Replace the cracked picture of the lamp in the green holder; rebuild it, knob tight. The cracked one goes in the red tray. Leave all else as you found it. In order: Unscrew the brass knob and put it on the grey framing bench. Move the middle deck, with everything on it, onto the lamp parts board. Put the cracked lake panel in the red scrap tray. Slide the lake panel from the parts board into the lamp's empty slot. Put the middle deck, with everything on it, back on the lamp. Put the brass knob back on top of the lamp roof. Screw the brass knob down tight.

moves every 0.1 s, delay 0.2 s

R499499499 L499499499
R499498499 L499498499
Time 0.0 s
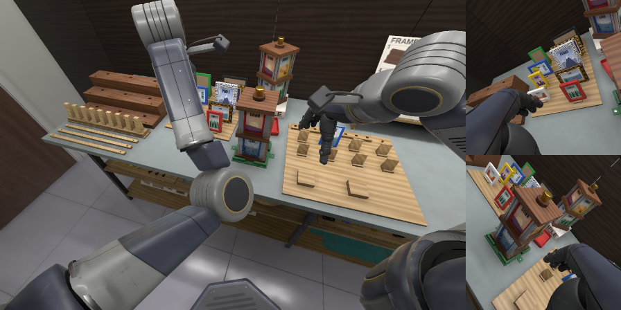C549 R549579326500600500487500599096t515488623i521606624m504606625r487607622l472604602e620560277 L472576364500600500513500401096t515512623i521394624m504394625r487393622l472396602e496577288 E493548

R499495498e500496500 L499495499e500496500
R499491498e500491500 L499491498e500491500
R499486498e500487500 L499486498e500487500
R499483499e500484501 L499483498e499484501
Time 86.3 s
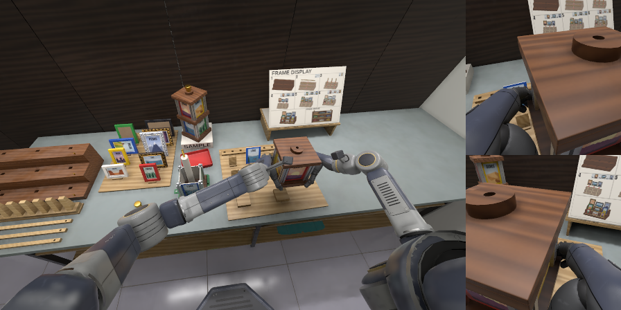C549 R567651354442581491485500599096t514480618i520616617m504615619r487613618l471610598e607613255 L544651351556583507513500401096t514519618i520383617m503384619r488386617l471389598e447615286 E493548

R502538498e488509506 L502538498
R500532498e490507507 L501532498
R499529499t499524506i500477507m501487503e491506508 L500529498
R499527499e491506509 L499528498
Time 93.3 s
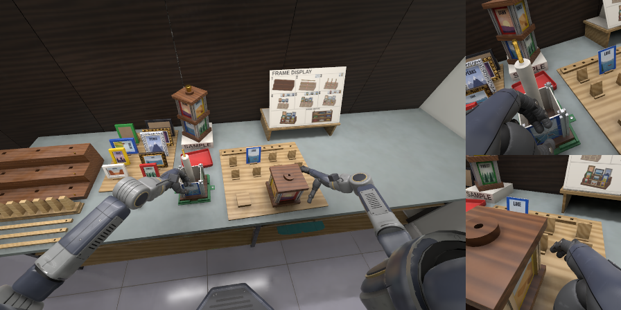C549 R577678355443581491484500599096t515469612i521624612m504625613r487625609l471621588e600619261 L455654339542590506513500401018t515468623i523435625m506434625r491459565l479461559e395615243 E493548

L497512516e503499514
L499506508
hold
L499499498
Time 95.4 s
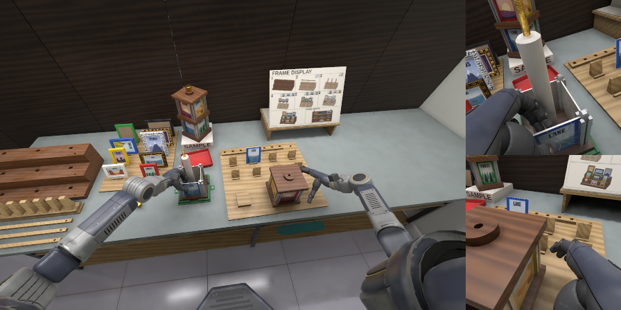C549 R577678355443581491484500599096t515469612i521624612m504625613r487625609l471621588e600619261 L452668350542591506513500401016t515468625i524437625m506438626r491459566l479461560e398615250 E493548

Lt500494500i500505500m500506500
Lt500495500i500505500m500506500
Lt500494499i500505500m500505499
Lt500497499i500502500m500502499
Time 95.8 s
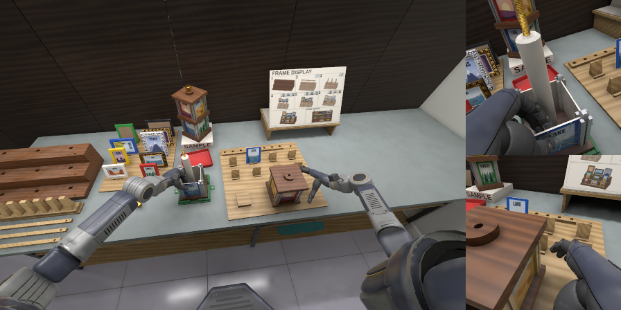C549 R577678355443581491484500599096t515469612i521624612m504625613r487625609l471621588e600619261 L452668350542591506513500401004t515463625i524443625m506445626r491459566l479461560e398615250 E493548

Lt500490496i499502498m499504497r499500499l500500499
Lt501485494i498505497m499507496r499500497l500500497
Lt502482493i498507497m499509495
Lr500500497
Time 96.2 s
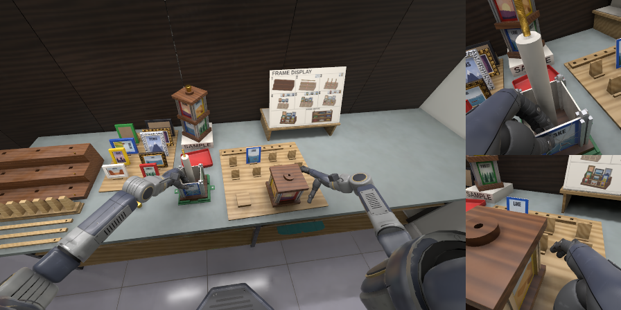C549 R577678355443581491484500599096t515469612i521624612m504625613r487625609l471621588e600619261 L452668350542591506513500401000t515461625i524446626m507446626r490459566l479461559e398615250 E493548

Lt502484494r500500497l501499497
hold
L499499498r500500497
Lr500499497l500500498
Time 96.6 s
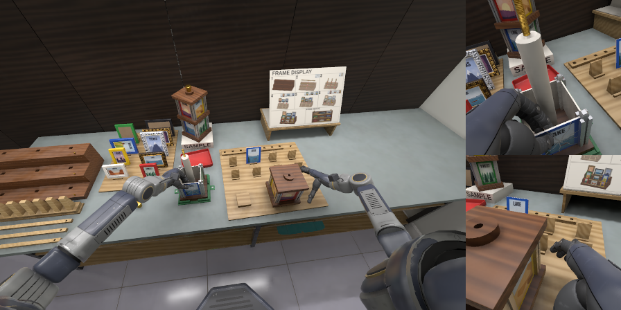C549 R577678355443581491484500599096t515469612i521624612m504625613r487625609l471621588e600619261 L452668350542591506513500401000t515459624i523446625m506446626r490460562l479460556e398615250 E493548

L499499499
Lr500499497l500500498
hold
L500499499
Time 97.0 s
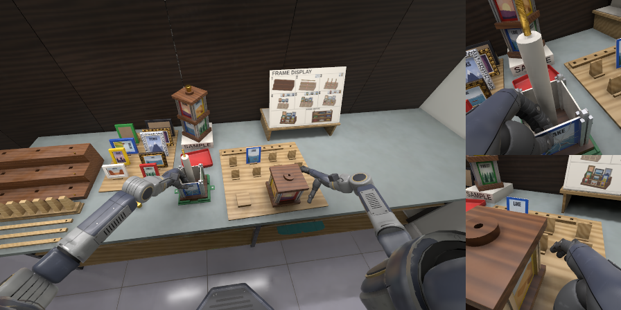C549 R577678355443581491484500599096t515469612i521624612m504625613r487625609l471621588e600619261 L451668350542591506513500401000t515459624i523446625m506446626r490459559l479460553e397615250 E493548

L500496499r500499498l500499499
L500490499
L499483499e494492504
L499476498
L500471498
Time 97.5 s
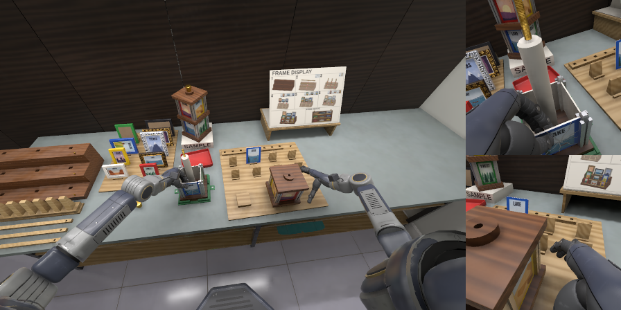C549 R577678355443581491484500599096t515469612i521624612m504625613r487625609l471621588e600619261 L452666350542591506513500401000t515459624i523446625m506446626r490458556l478459551e397615250 E493548

L500467499
L500465499
L500465499e490484510
L500467497
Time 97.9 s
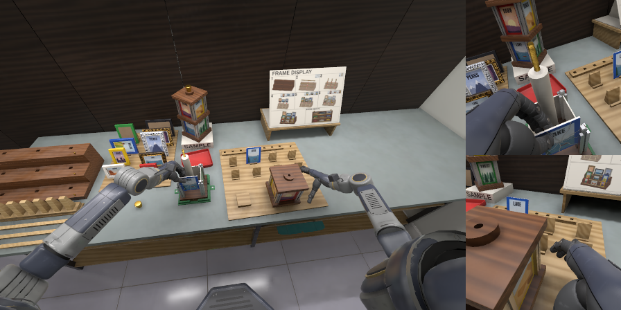C549 R577678355443581491484500599096t515469612i521624612m504625613r487625609l471621588e600619261 L451654350542591506514500401000t515459624i523446625m506446626r490458556l478459551e394611251 E493548

L500469494
L501474487
L503481476
L503489476
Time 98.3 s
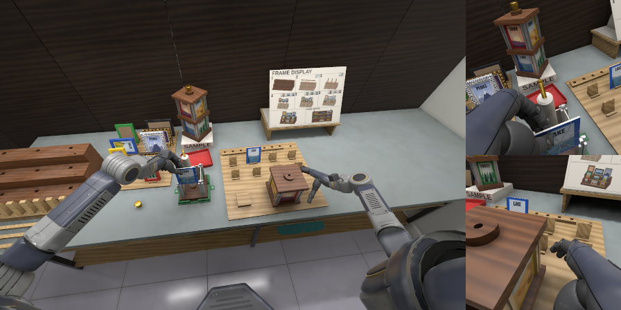C549 R577678355443581491484500599096t515469612i521624612m504625613r487625609l471621588e600619261 L452639348542591506514500401000t515459624i523446625m506447625r490458556l478459551e390605253 E493548

L501495487e497497495
L500499497
hold
hold
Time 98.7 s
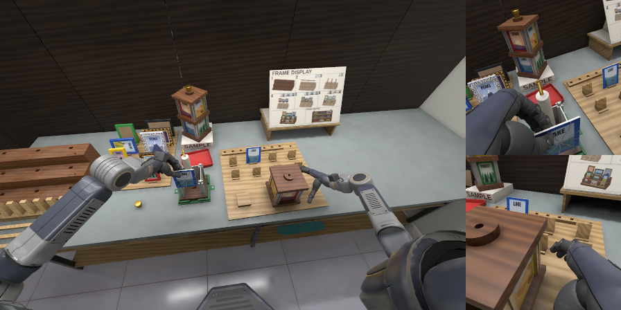C549 R577678356443581491484500599096t515469612i521624612m504625613r487625609l471621588e600619261 L453634341542591506514500401000t515459624i523446625m506447625r490458556l478459551e388605249 E493548

hold
R519488501 L486491487
R538476503e516483509 L473482475
R545471504e518478513 L469479471
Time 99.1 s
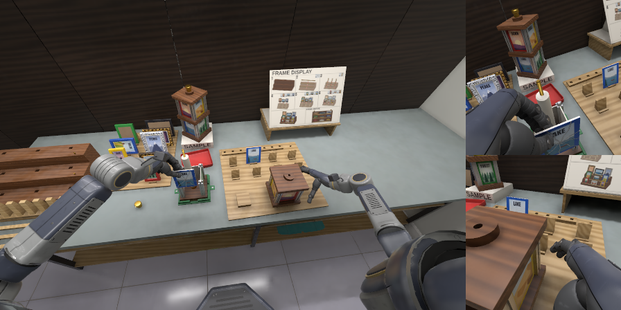C549 R577678355443581491484500599096t515469612i521624612m504625613r487625609l471621588e600619261 L453634341542591506513500401000t515459624i523446625m506447625r490458556l478459551e388604249 E493548

R545473504e516477515 L469479472
R544473505e513476518 L469480473
R541475505e510477519 L469480473
R525484503e505485514 L469480473
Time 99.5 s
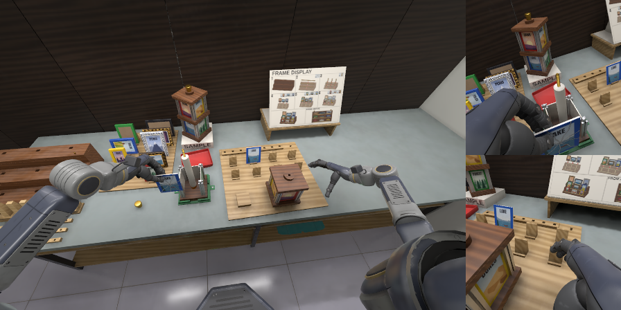C549 R595667358443581491484500599096t515469612i521624612m504625613r487625609l471621588e607610266 L440626330542591506514501401000t515459624i523446625m506447625r490458556l478459551e383600235 E493548

Re501495505 L471481474
R500499498 L482488483
hold
hold
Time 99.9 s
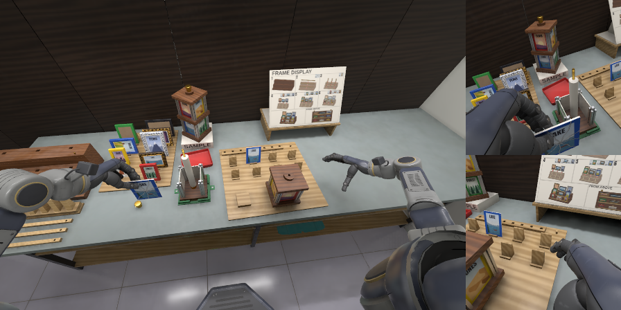C549 R607661359442581491484500599096t515469612i521624612m504625613r487625609l471621588e610604271 L427617319542591506514501401000t515459624i523446625m506447625r490458556l478459551e382595219 E493548

L500500500
hold
hold
R500499498
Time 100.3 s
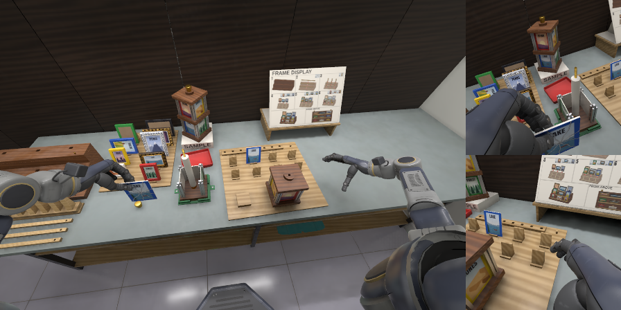C549 R607661359443581491484500599096t515469612i521624612m504625613r487625609l471621588e610604271 L426616317542591506513500401000t515459624i523446625m506447625r490458556l478459551e382595217 E493548

R501500498
L499500499
hold
hold
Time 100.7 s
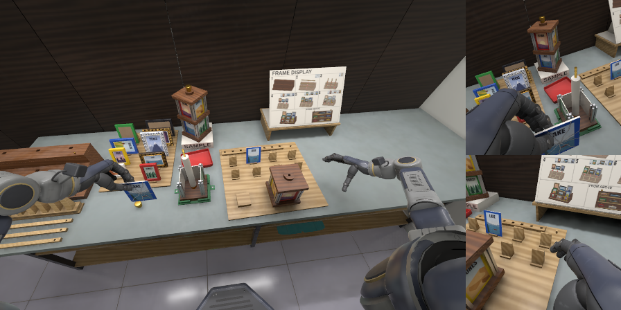C549 R607661359443581491484500599096t515469612i521624612m504625613r487625609l471621588e610604271 L426616317542591506513500401000t515459624i523446625m506447625r490458556l478459551e382595217 E493548

hold
B501498497
B505493488
B510485474
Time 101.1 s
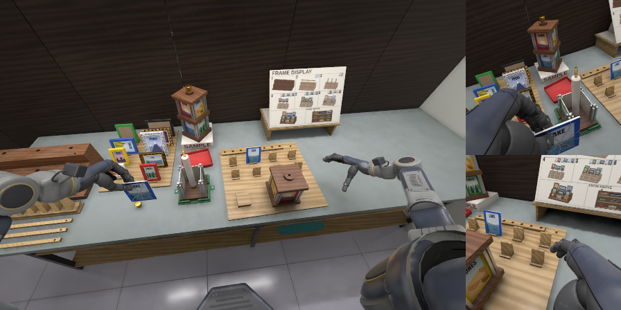C549 R607661359443581491484500599096t515469612i521624612m504625613r487625609l471621588e610604271 L425617317542591506513500401000t515459624i523446625m506447625r490458556l478459551e382595217 E493548

B514477461
B518470450
Lt501485494m499508496r500499500l500499500 B521465441
B523460433
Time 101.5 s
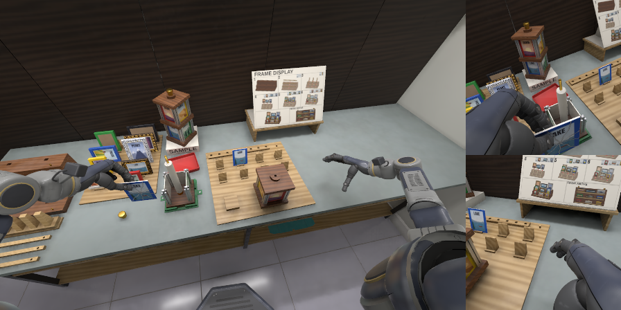C549 R608660360443582491484500599096t515469612i521624612m504625613r487625609l471621588e609604273 L426617318542590506513500401000t515459624i523446625m506447625r490458556l478459551e382595215 E493548

B524457429
B525457427
B525457428
B524459431
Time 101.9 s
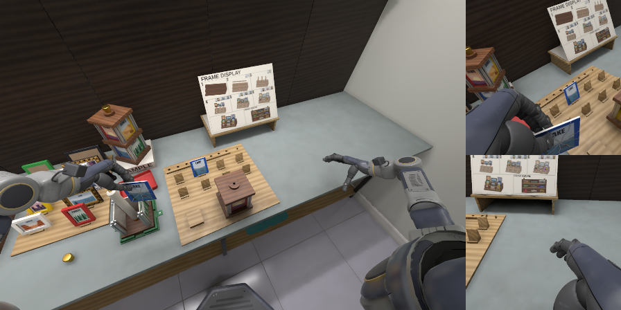C549 R607661359443581491484500599096t515469612i521624612m504625613r487625609l471621588e607604272 L425617317542591506513500401000t515459624i523446625m506447625r490457556l478458551e381595212 E493548

B522463437
B519468445
L498499497500500500500 B516474456
B512481468
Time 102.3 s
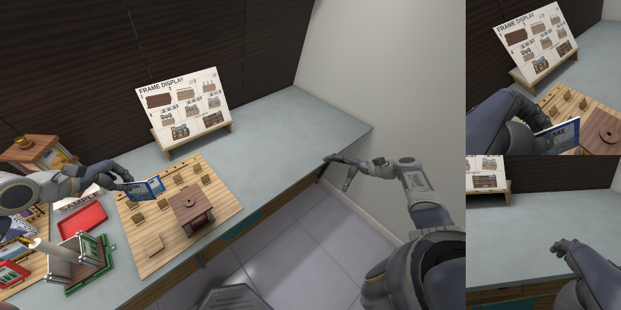C549 R607661359442581490484500599096t515469612i521624612m504625613r487625609l471621588e606604271 L425616317542591506513500401000t515459624i523446625m506447625r490457556l478458551e380595212 E493548

B507489480
hold
R497498498
hold
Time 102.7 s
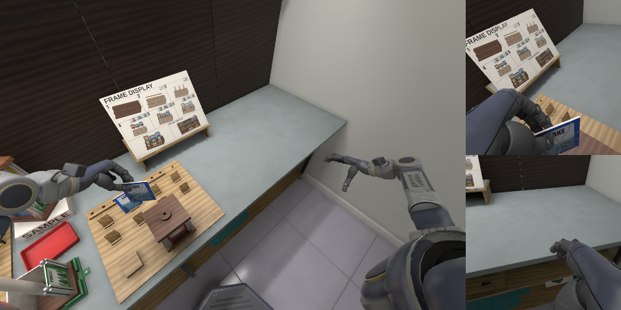C549 R606661359442581491484500599096t515469612i521624612m504625613r487625609l471621588e608604270 L425616317541591505513500401000t515459624i523446625m506447625r490457556l478458551e381595216 E493548

hold
hold
hold
hold
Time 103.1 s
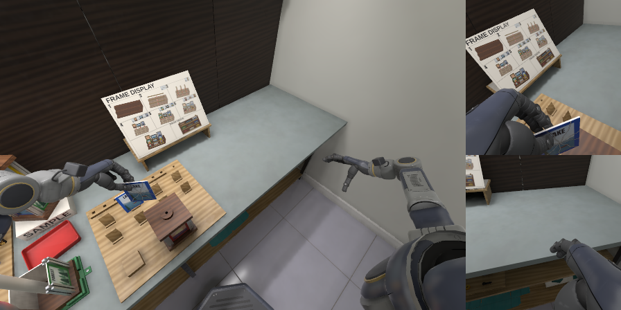C549 R607661359443581491484500599096t515469612i521624612m504625613r487625609l471621588e610604272 L426616318542591506513500401000t515459624i523446625m506447625r490457556l478458551e383595218 E493548

hold
hold
hold
E504500
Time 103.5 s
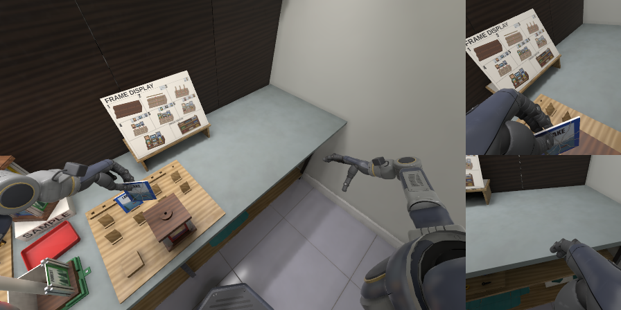C549 R607661359443581491484500599096t515469612i521624612m504625613r487625609l471621588e610604271 L425616317542591505513500401000t515459624i523446625m506447625r490457556l478458551e382595217 E493548

E524500
E555500
Lt501485495i498508497 E587500
E607500
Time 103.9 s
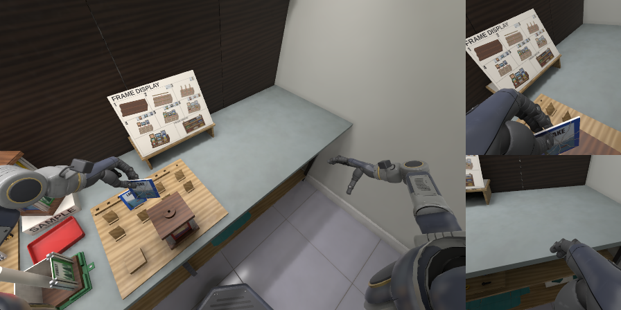C549 R614661353442581494489500599096t515469612i521624612m504625613r487625609l471621588e612604266 L430616321542591503508500400000t515459624i523446625m506447625r490457556l478458551e382595224 E496548

E609500
E591500
E559500
hold
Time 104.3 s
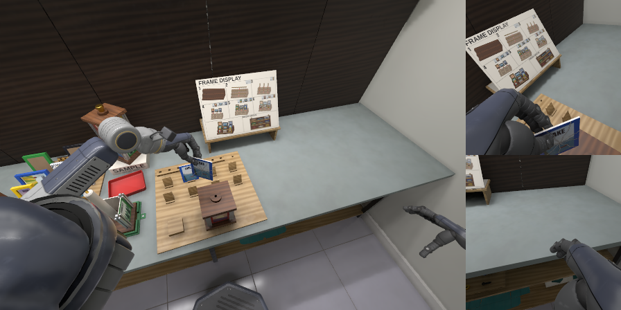C549 R657661294445581519533500594096t515469612i521624612m504625613r487625609l471621588e618604215 L477616343539591485465500406000t515459624i523446625m506447625r490457556l478458551e392595276 E521548

hold
hold
hold
hold
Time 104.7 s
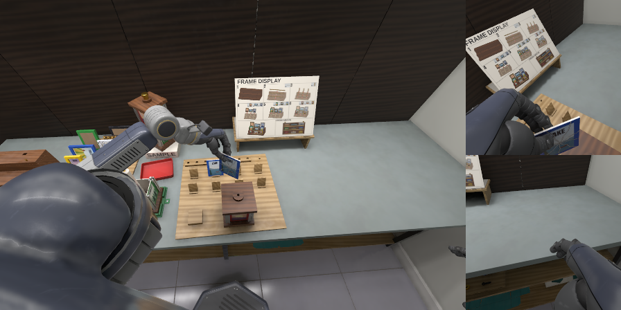C549 R665661270448581527547500588096t515469612i521624612m504625613r487625609l471621588e615604198 L495616345537591479451500413000t515459624i523446625m506447625r490457556l478458551e400595292 E530548

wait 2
L498500501500499500500
L496501505500497500500
L493503512501493499500
L489505519501489499500e504511496
L486507525501486499500e506514496
L482508529502484499500e506514495
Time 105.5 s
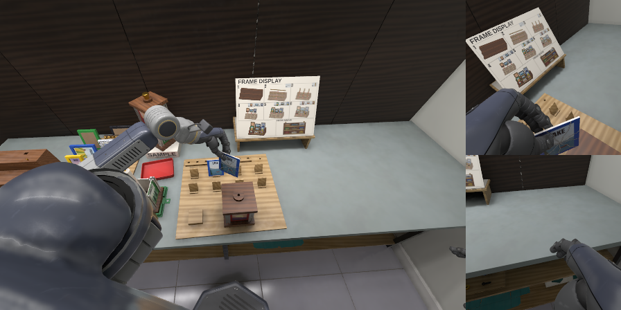C549 R665661270448581527547500588096t515469612i521624612m504625613r487625609l471621588e615604198 L494617348538591482456500410000t515459624i523446625m506447625r490457556l478458551e400595291 E530548

L478509532503481500500e507514495
L475511534503478500500e508515496
L472513535503476500500
L468515534503474500500
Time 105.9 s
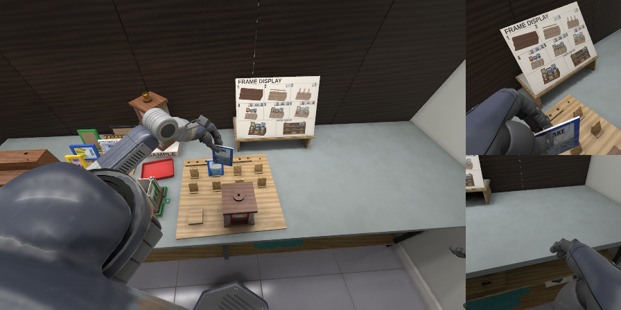C549 R665661270449581527547500588096t515469612i521624612m504625613r487625609l471621588e615604198 L486621362542590494479503402000t515459624i523446625m506447625r490457556l478458551e403602289 E530548

L465516533503472500500
L462517532503471500500e512515499
L459519530503470501500e511512501
L455521527504468502500e513512502
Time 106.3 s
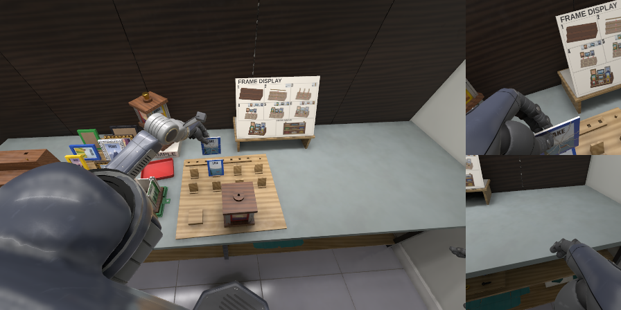C549 R665661270449581527547500588096t515469612i521624612m504625613r487625609l471621588e615604198 L473628378541590514518507402000t515459624i523446625m506447625r490457556l478458551e408609287 E530548

L451523523504466502500e514512503
L447526519503463503500e515511506
L442529514503460504500t500485494i499508496m500507497e516509510
L439530508503459504500e516508512
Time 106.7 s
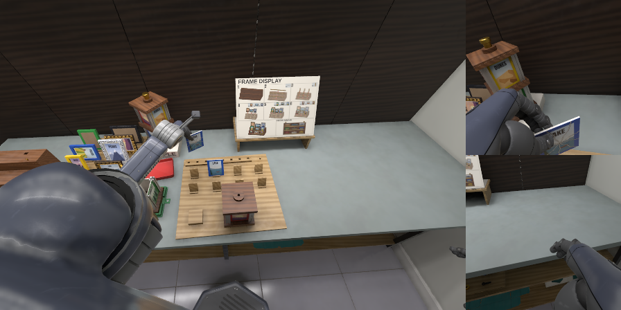C549 R665661270449581527547500588096t515469612i521624612m504625613r487625609l471621588e615604198 L453637391528590535561511422000t515459624i523446625m506447625r490457556l478458551e413614287 E530548

L440529500503460504500e515506514
L445526493502463504500
L451522488501467504500
L457519484501471504500
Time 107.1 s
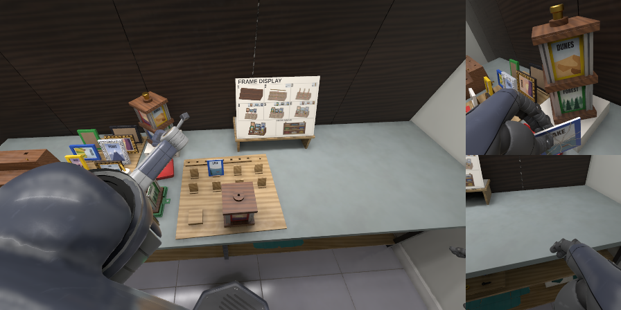C549 R665661270449581527547500588096t515469612i521624612m504625613r487625609l471621588e615604198 L426650395498589546594518470000t514459624i524446625m506446626r490457556l478458551e419618292 E530548

L463516482500475504500
L468513482500478504500e511502509
L472510482500481503500e511503507
L477508482499484502500e508502505
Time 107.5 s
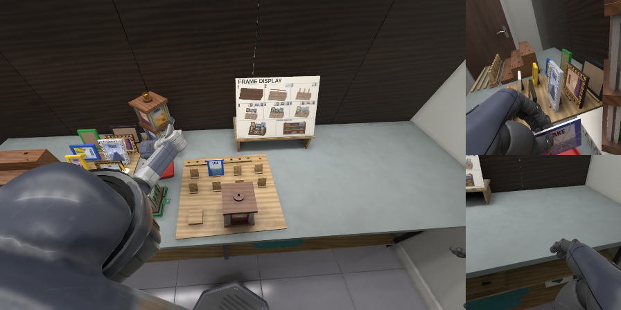C549 R665661269449581527547500588096t515469612i521624612m504625613r487625609l471621588e615604197 L405659389473587541596523514000t514459624i524446625m506446626r490457556l478458551e424619296 E530548

L482506485499488502500e505501504
L488504489499492502500e504501503
L494501494500496501500
Lt501485495m500509496
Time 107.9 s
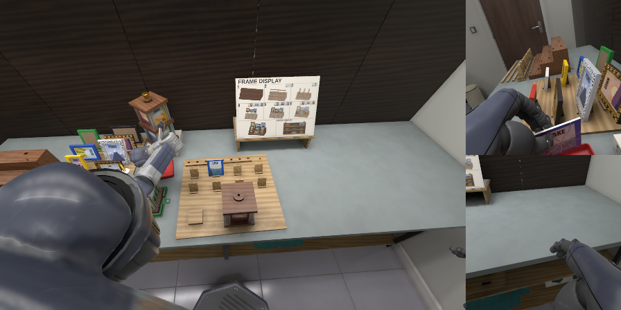C549 R665661269449581527547500588096t515469612i521624612m504625613r487625609l471621588e615604198 L395663381461586532589527536000t514459624i524447625m506446626r490457556l478458551e427620298 E530548

hold
hold
hold
hold
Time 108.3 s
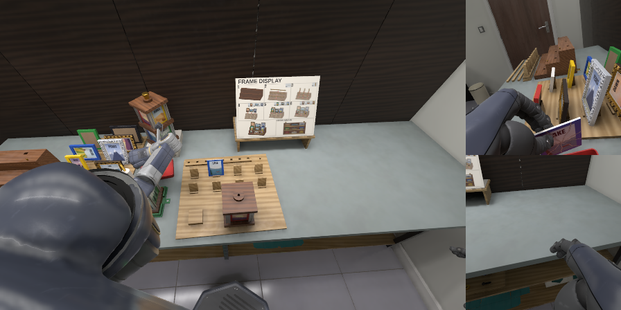C549 R665661269449581527547500588096t515469612i521624612m504625613r487625609l471621588e615604198 L393663380459586531588528540000t515459625i524447625m507446626r490457556l478458551e428620298 E530548

L500500499
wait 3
L502502504497507503500
L503506508496513506500t501485494i498507498m498509495
L502517506497510504500
L501525502t501488496i499505498m499507496
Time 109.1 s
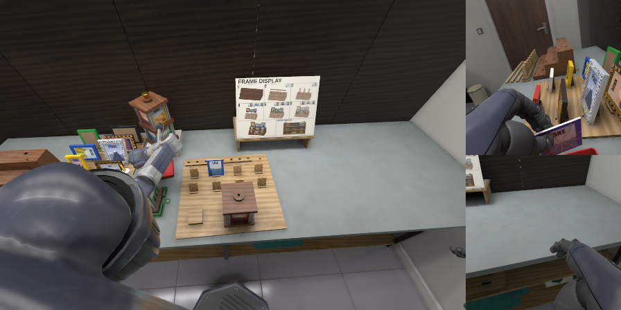C549 R665661269449581527547500588096t515469612i521624612m504625613r487625609l471621588e615604198 L394664381459586531589530535000t515459625i524447625m507446626r490457556l478458551e428620298 E530548

L501522501500501500500t500496499i500502499m500502499
L501516500t500501500i500500499m501499500
L505511501t500502500i500498499m501498500
L510509503t500503500i500497500m501497500
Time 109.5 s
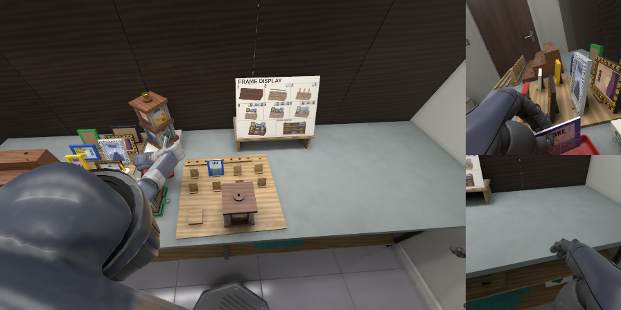C549 R665661269449581527547500588096t515469612i521624612m504625613r487625609l471621588e615604198 L395672383458585532590534526000t515460625i524446625m507446626r490457556l478458551e430621298 E530548

L512508504t500504500i500495500m500496500
L512508504t500511500i500488501m500488500r500501502l501502502
L511508504i500491501m499490500r500502506l500501502
L511508503m499493499r500501504l501502506
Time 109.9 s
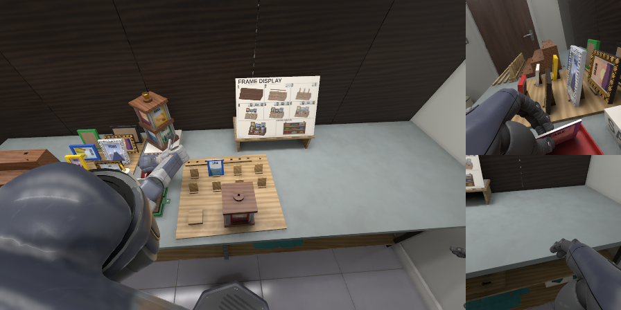C549 R665661269449581527547500588096t515469612i521624612m504625613r487625609l471621588e615604198 L398677384458585532590534526005t515463625i524443625m508443626r490457556l478458551e433621301 E530548

L511510503i500499500r500501503l500501504
L510512503r500500502
L509513502l500500502
L508513501m500501500r500500502
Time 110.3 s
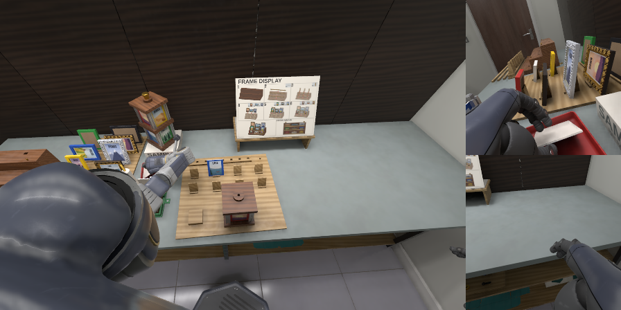C549 R665661269449581527547500588096t515469612i521624612m504625613r487625609l471621588e615604197 L404681386458585532590534526024t515473625i524434626m507433625r490459561l479460556e437620305 E530548

L507513501r500500502
L505511501l500500502
L507508501r500500502
L509504501
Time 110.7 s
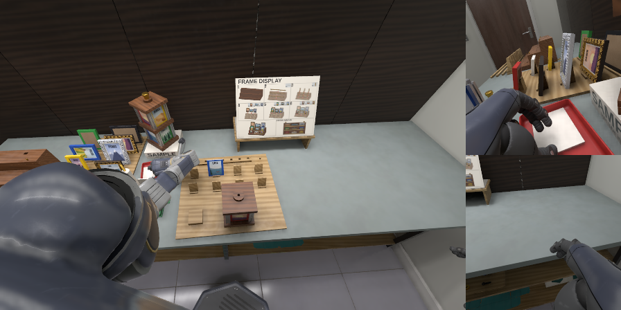C549 R665661269449581527547500588096t515469612i521624612m504625613r487625609l471621588e614604197 L407688387458585532590534526024t515473625i524434625m506434625r490459563l478461558e442619309 E530548

L511500502
L511494502r500501501l501500500
L508479501
L503464500e479502490
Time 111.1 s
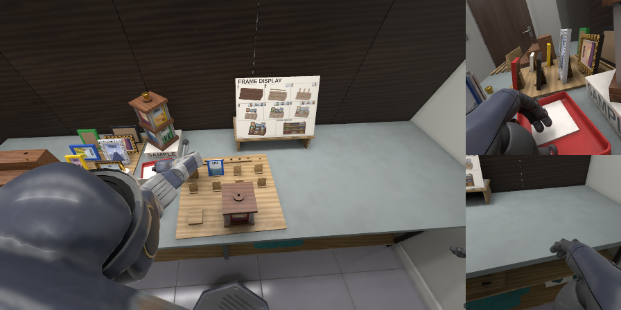C549 R665661269449581527547500588096t515469612i521624612m504625613r487625609l471621588e614604197 L411690388458585532590534526024t515473625i524434625m506434625r490459565l478461560e447618312 E530548

L500457499e478500490
L499459499e483499492
L498474499
L499491499500500501500
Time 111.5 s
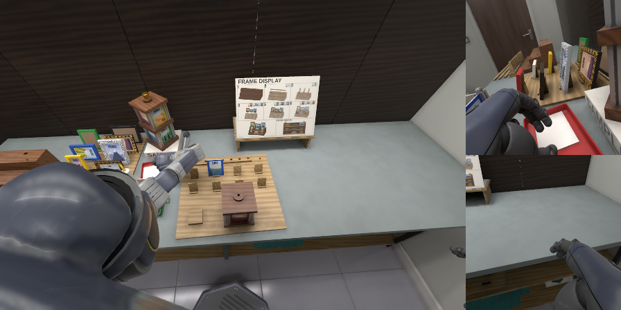C549 R665661269448581527547500588096t515469612i521624612m504625613r487625609l471621588e614604197 L414676389459585532590534526024t515473625i524434625m506434625r490460566l479461559e440619308 E530548

L500499500
hold
L500499499500501499500t500503499i500496500m500496500
L507498499498507497500
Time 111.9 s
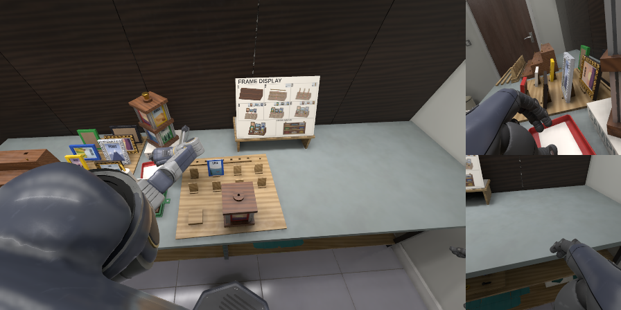C549 R665661269448581527547500588096t515469612i521624612m504625613r487625609l471621588e614604198 L414670389458585532590535526024t515473625i524434625m506434625r490460566l479461559e437619307 E530548

L515497499497514495500t500503500
L518496499497517495500
L519496499496517495500
L519497499496517494500
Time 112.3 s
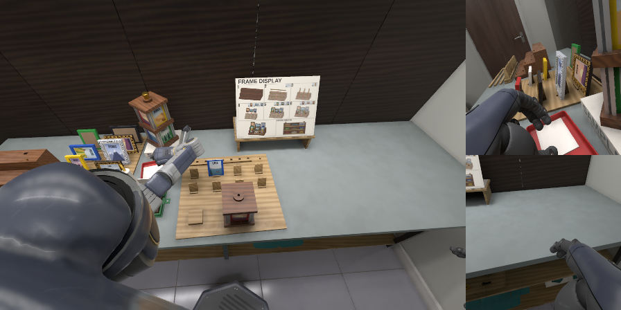C549 R665661269449581527547500588096t515469612i521624612m504625613r487625609l471621588e614604197 L418669389465587534594531515030t515476624i524431625m507431625r490460566l479461559e435621302 E530548

L519497500496517494500e492503486
L519497500496517494500e492502488
L518497500496517494500e493502489
L518497500496516494500
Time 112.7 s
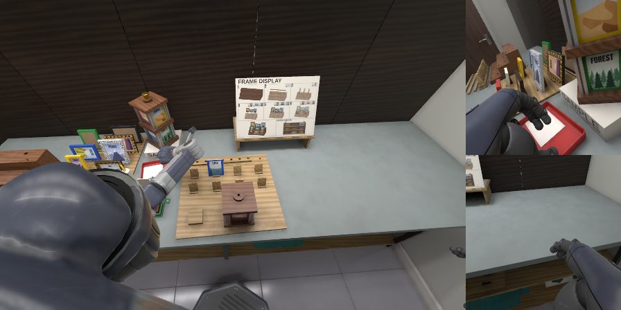C549 R665661269448581527547500588096t515469612i521624612m504625613r487625609l471621588e614604198 L427668389482592535597523488031t515477625i524430625m507430625r490460566l479461559e432624295 E530548

L518496500496516494500
L519496500496517494500
L518497500496517494500
L518497500496517494500
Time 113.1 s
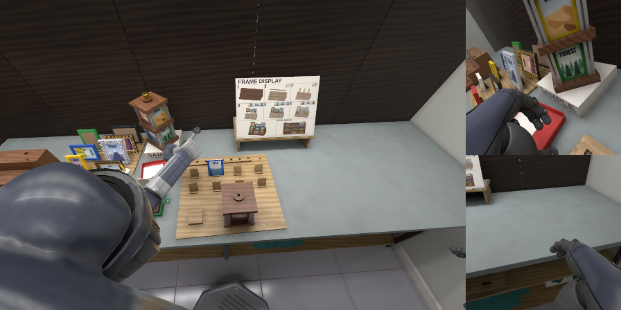C549 R665661270448581527547500588096t515469612i521624612m504625613r487625609l471621588e615604198 L436667389499595532592513463031t515476625i524430625m507430625r490460566l479461559e430625291 E530548

L519497500496517493500e492496499
L519496501496516493500e491494502
L518496501496516494500e492494504
L518497501496517494500e493494504
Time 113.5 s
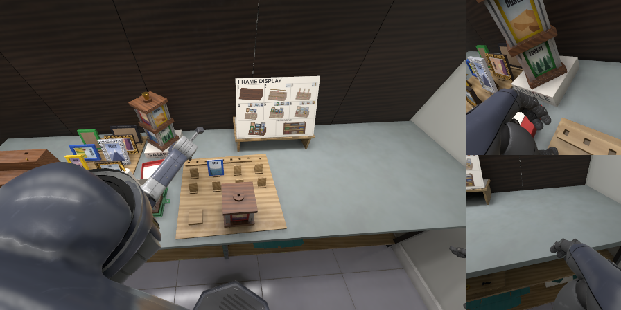C549 R665661270448581527547500588096t515469612i521624612m504625613r487625609l471621588e614604198 L446666389516596524580502440031t515476625i524430625m507430625r490460566l479461559e427624289 E530548

L519497501496517494500e493493506
L519497501496517494500e494492508
L519497501496517494500e494491509
L519497501496516494500e495491511
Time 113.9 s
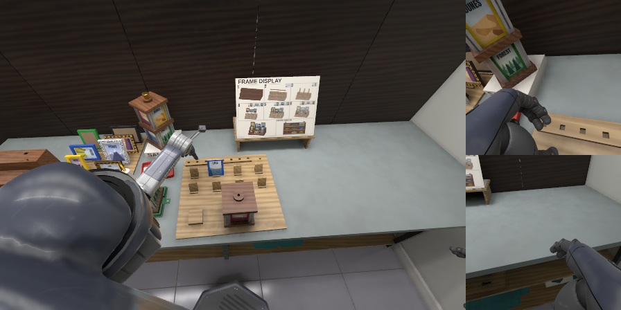C549 R665661270448581527547500588096t515469612i521624612m504625613r487625609l471621588e615604198 L455664390529595512562491422031t515476625i524430625m507430625r490460566l479461559e424621290 E530548

L519497501496516494500e496490513
L519496501496517493500
L519496501496517493500
L520497501497517494500
